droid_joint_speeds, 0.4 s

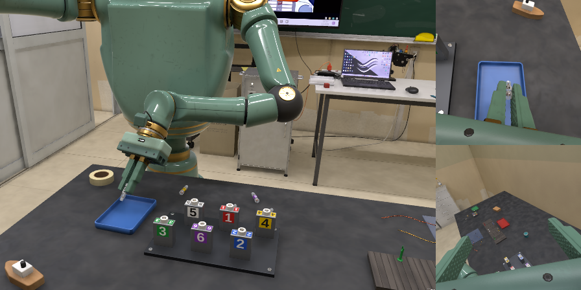R joints 95 30 -53 121 -131 70 18, 440 38 554, 48 83 -28, 86 -51 -2, 110. L joints 49 27 -83 112 30 -87 -85, 458 28 69, 66 -22 -72, -31 -95 0, 9. Torso joints 363. Camera 1146 332 467, -92 -14 -37, -16 99 3

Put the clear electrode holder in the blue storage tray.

[0.00, 0.00, 0.00, 0.00, 0.00, 0.00, 0.00, 0.00, -0.07, 0.00, -0.07, -0.07, -0.28, 0.13, 0.05, 1.00, 0.000]
